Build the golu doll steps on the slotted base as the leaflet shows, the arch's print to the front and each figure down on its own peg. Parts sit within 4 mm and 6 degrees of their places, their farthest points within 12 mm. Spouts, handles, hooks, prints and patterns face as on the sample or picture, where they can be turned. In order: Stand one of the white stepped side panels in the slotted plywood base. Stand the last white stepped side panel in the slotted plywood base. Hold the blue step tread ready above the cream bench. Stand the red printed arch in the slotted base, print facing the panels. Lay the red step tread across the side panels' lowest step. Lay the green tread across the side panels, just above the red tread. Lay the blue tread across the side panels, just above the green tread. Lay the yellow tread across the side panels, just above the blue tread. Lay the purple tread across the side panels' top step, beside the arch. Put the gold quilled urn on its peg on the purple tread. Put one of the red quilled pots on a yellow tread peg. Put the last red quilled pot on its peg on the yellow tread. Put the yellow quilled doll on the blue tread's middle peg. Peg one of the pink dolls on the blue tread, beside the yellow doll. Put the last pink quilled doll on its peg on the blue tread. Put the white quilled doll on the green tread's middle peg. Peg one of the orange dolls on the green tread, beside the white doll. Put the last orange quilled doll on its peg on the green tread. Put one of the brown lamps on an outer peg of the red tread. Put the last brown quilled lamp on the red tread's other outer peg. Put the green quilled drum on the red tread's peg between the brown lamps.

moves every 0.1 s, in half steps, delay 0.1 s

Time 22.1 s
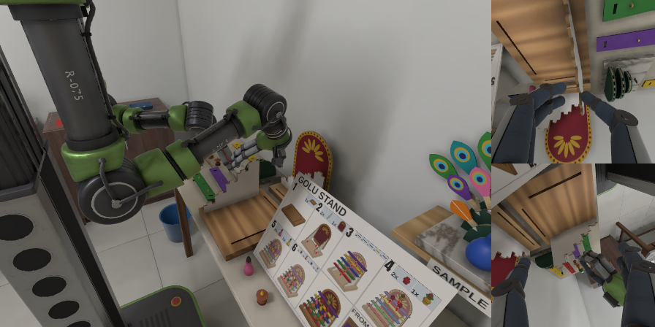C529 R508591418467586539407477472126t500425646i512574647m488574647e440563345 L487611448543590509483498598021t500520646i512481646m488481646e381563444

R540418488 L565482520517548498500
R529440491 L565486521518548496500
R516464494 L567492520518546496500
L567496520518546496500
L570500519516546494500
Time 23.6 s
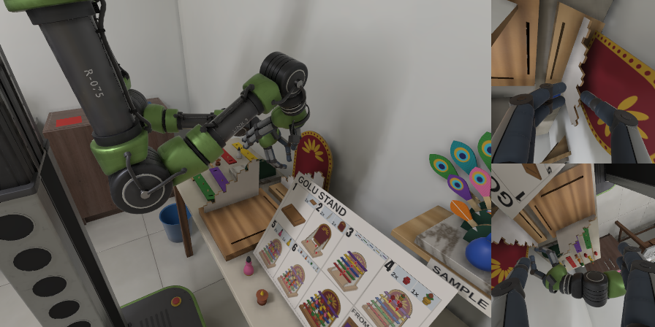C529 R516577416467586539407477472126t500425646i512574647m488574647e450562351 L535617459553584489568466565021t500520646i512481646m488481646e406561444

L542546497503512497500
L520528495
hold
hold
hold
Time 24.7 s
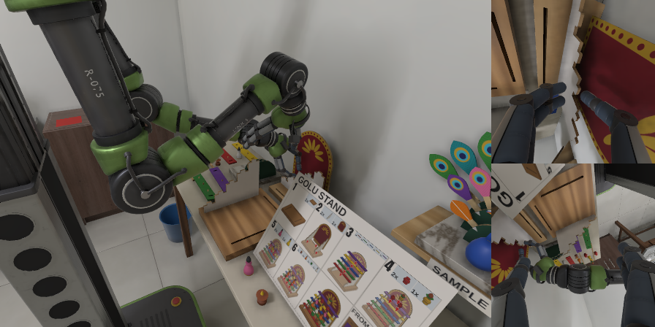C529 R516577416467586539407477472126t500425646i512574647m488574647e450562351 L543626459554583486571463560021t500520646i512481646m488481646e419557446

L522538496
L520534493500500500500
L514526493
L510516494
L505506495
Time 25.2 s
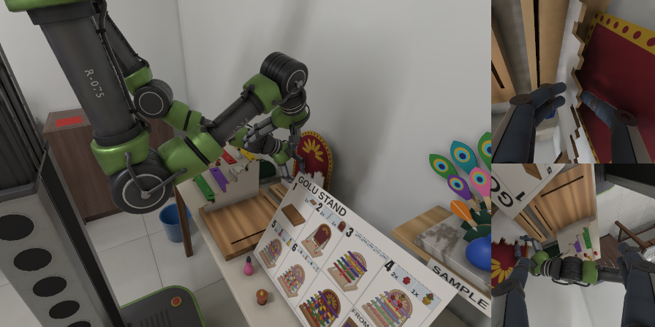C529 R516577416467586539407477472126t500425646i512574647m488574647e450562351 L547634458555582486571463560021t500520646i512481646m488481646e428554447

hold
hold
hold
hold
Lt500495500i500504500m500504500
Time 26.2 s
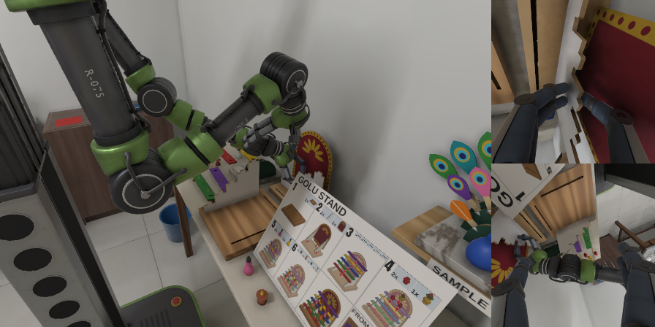C529 R516577416467586539407477472126t500425646i512574647m488574647e450562351 L548635458555582486571463560010t500514646i512487646m488486646e430553447

Lt500497500i500501500m500505500
Lt500500499m500505500
Lt500495498i500504499m500502499
Lt500490496i500507498m500504498
Lt500487494i500509496m500506496
Lt500489495m500507497
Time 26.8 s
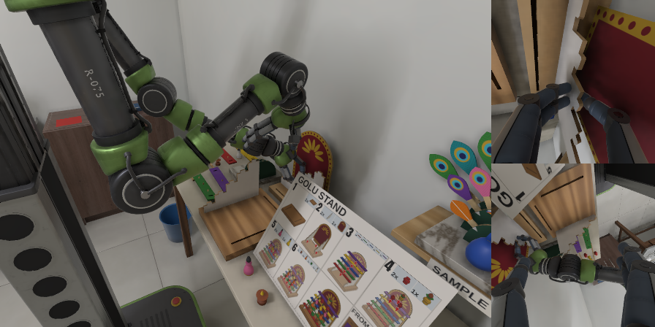C529 R516577416467586539407477472126t500425646i512574647m488574647e450562351 L548635458555583486571463560004t500511646i512489647m488489647e430553447

Lm500508497
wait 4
L496496501
hold
hold
hold
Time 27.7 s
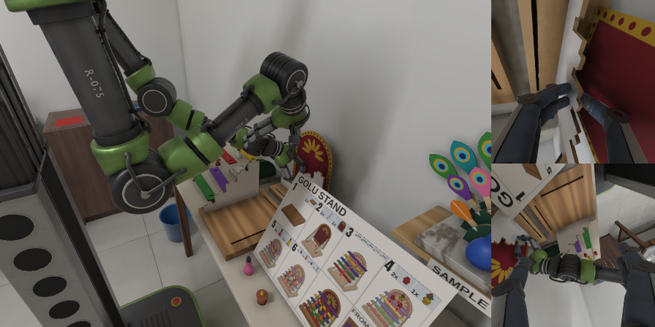C529 R516577416467586539407477472126t500425646i512574647m488574647e450562351 L548635458555583486571463560003t500510645i512489646m488489646e430553447

L496494501499502502500
L496490501499504504500
L496488499497504505500
L496488499497504505500
L496488499497506505500
L496490501496506507500
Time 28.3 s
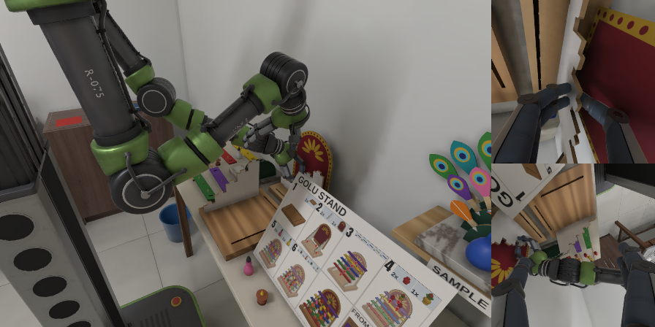C529 R516577416467586539407477472126t500425646i512574647m488574647e450562351 L548634458552584484573466559003t500509645i512489646m488489646e430553447

L496490501495506509500
L498488501495508511500
L496488501494510513500
L494488498492512514500
L491488495491516518500
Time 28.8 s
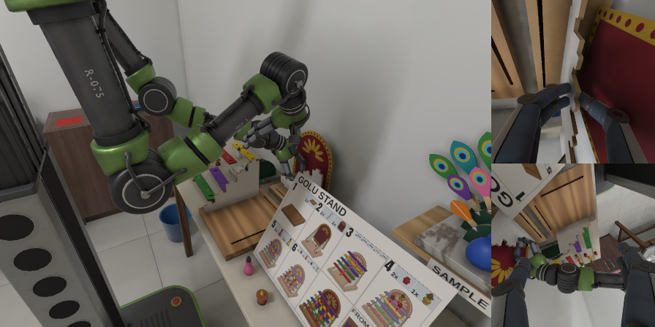C529 R516577416467586539407477472126t500425646i512574647m488574647e450562351 L548632458546586479578473557002t500509645i512489646m488489646e430552448

L489486495491516518500
L491480494492516514500t500492497m500509496
L491476494493512511500
L491476495497506505500
L490478497
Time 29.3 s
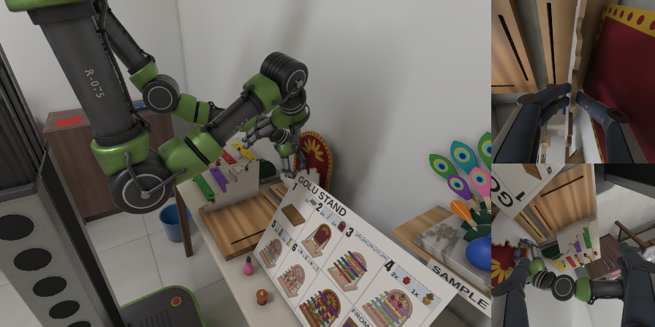C529 R516577416467586539407477472126t500425646i512574647m488574647e450562351 L546629457533589470585485550001t500508644i512489646m488489646e432551450

L492484498
hold
hold
hold
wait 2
L498498499t500494498i500509497
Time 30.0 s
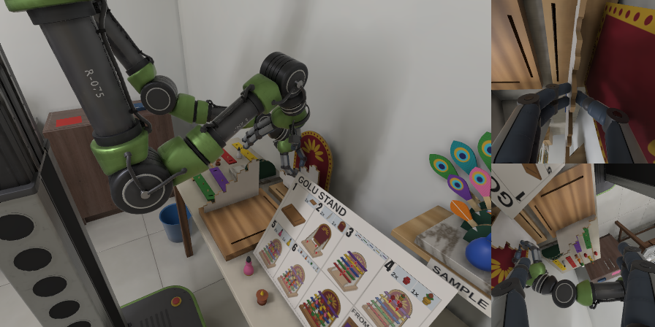C529 R516577416467586539407477472126t500425646i512574647m488574647e450562351 L545627456532590469586486549001t500508644i512489646m488489646e431552450

hold
L499500498
hold
hold
L498498499
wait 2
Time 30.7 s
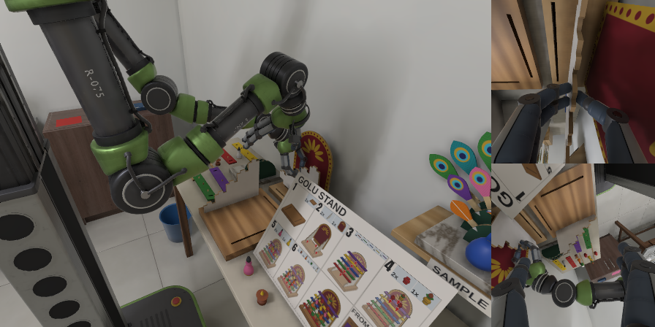C529 R516577416467586539407477472126t500425646i512574647m488574647e450562351 L545627456532590469586486549001t500509645i512490647m488490646e431552450

R501506488499502498500 L496482499t500488494i500513494m500512494
R505512472499506496500 L495466497500498500500t500485493i500515493m500514493
R512526447497514489500 L488442484500490500500m500515493
R518536426496520484500 L479430471499478502500
R523548407495526480500 L470428457498466501500
R524554395494530478500 L462438448497458503500i500515492
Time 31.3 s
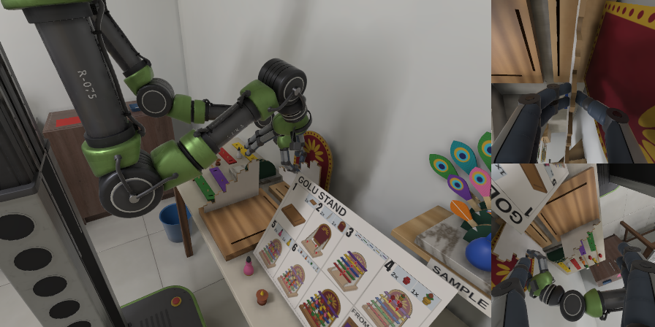C529 R518580409473588540404481478126t500425646i512574647m488574647e445563348 L544620454533590470584487553001t500508644i512490646m488490646e427554448

R528558389492532475500 L459452444495454503500
R528558387490534475500 L459464444495452503500
R530560388488534476500 L459474445495452503500
R530558390485534477500 L461480446495452503500
R528556396485532477500 L458484447495452503500
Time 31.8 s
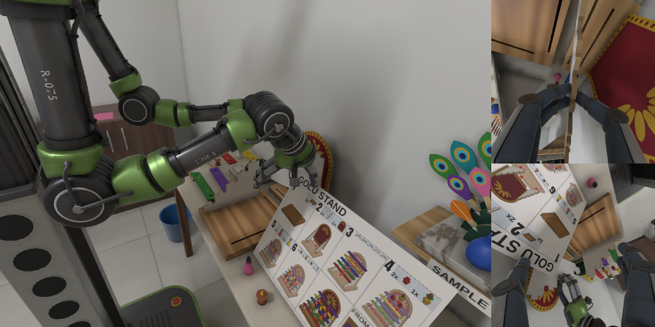C529 R525592387496592539400496501126t500425646i512574647m488574647e429562342 L536610444539590479564490576000t500508644i512491646m488490646e417558442

R526552403487530480500 L459488445495452503500
R519542422488524484500 L456492447495452503500
R513530443490518489500 L456494447496452501500
R507516467 L456498447496452501500
R502508484497506495500 L456500447494452500500
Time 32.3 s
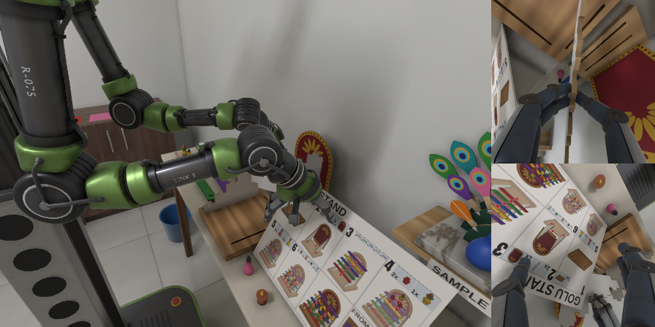C529 R530602369514594530402509520126t500425646i512574647m488574647e420560343 L528608433543590490535494593000t500508644i512491646m488490646e413559438

L456502449494452500500
L456504449494452500500
R498498501 L455508451496452501500
L456512449495452503500
L455518451496452501500
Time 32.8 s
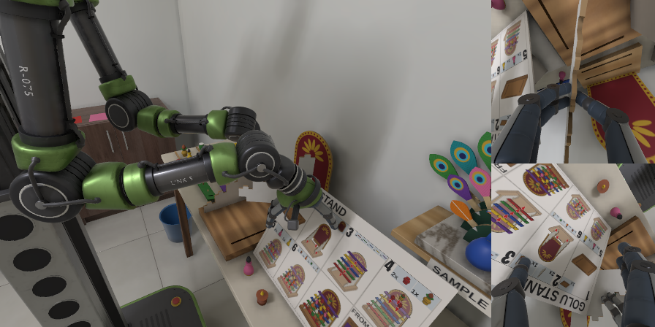C529 R531603367517594528403511522126t500425646i512574647m488574647e419560343 L520609423544590502502497600000t500508644i512491646m488490646e413559433

L453522450494452500500
L453530452494452500500
L452540454494454500500
L457554459496458501500
L464566465496464499500
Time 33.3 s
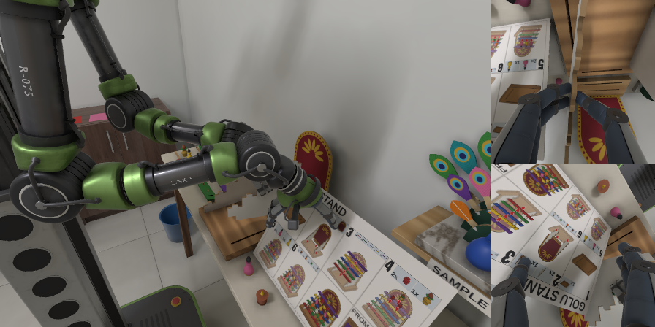C529 R531603367517594528403511522126t500425646i512574647m488574647e419560343 L511614413541590513468501595000t500508644i512491646m488490646e416557428

L475564477498476499500
L485554488498486499500
L493534496
hold
hold
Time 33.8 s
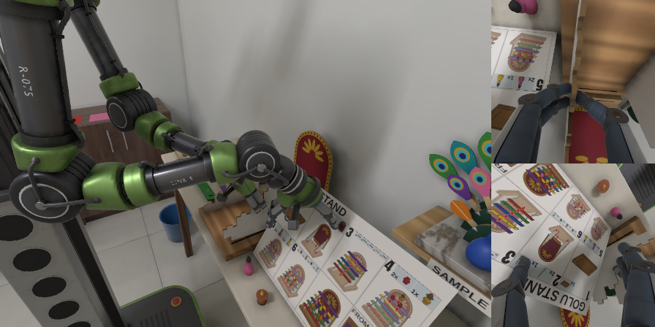C529 R531603367517594528403511522126t500425646i512574647m488574647e419560343 L506626408539590519452502588000t500508644i512491646m488490646e420555424

hold
hold
L496500499502498501500
L496502499506496502500
L496504499508494502500t500487494i500516492
L498504501508492502500
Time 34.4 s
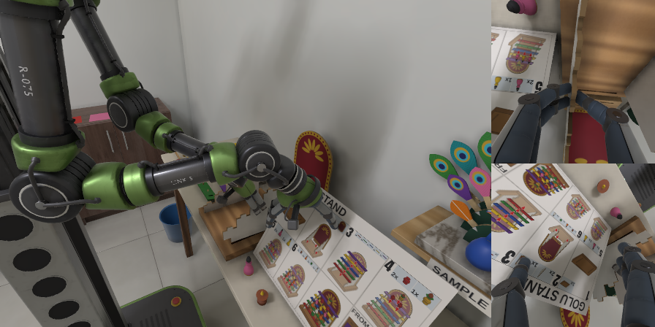C529 R531603367517594528403511522126t500425646i512574647m488574647e419560343 L506627408538590520452501587000t500508644i512491646m488490646e420555423

hold
L498500501
hold
hold
hold
hold
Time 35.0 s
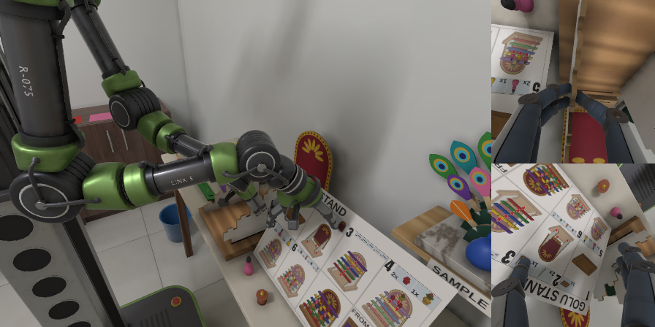C529 R531603367517594528403511522126t500425646i512574647m488574647e419560343 L506627408537590524449498586000t500508644i512491646m488490646e423554422

L498500501
hold
L498500501
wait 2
L497504503
L497508503
L497510503
L498510501
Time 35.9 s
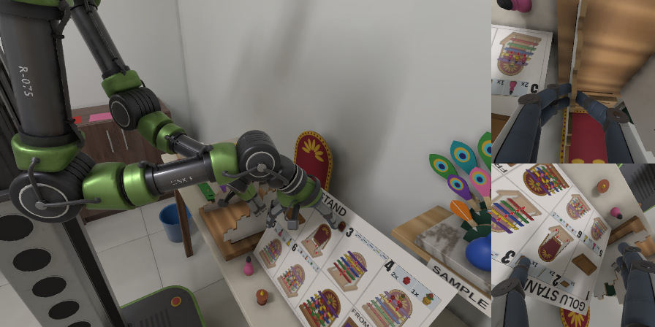C529 R531603367517594528403511522126t500425646i512574647m488574647e419560343 L506629409537590524448498586000t500508644i512491646m488490646e423554422

L498510501
L498510499
L498506499
hold
L496504501
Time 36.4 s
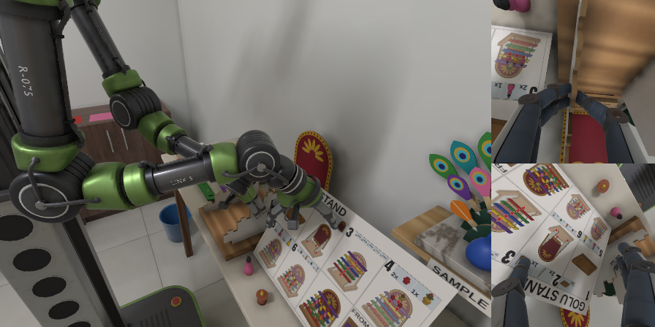C529 R531603367517594528403511522126t500425646i512574647m488574647e419560343 L506630409537590524449498586000t500508644i512491646m488490646e424553421

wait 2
L496508501
L496516501
L496522501
L496526501
L496526501
